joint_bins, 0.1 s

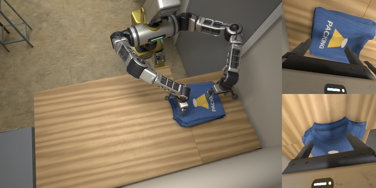R joints 115 1 -129 73 -48 60 148, 495 16 124, 0 10 -100, -100 10 1, 110. L joints 111 39 -112 79 -75 81 29, 539 242 182, 8 0 -100, -12 -99 -1, 110. Torso joints 375. Base. Camera 748 -375 1223, -34 16 -93, 36 93 3

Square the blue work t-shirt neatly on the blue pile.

128 128 128 128 128 128 128 255 124 118 130 109 130 130 120 255 128 128 128 128
